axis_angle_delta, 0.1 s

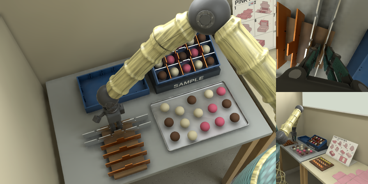R 720 71 910, 0 1 -100, 88 -47 -1, 22. Base. Camera 180 387 2100, 41 -35 -84, -72 -69 -6

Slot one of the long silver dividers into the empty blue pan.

position: 0.0 -0.1 0.1; gripper: 0.0
base: 0.0 0.0 0.0
